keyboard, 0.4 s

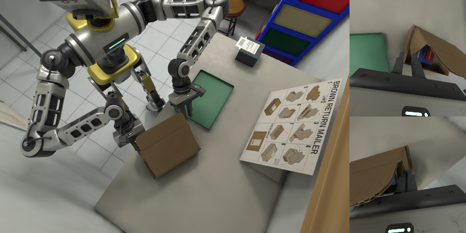R -128 711 120, 33 77 -54, -86 2 -50, 2. L 61 689 263, 19 83 -53, -78 -20 -59, 20. Base. Camera 1702, 1 94 35, 100 -1 0

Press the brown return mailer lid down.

L> d20 w9 k1 q7 j26 z78
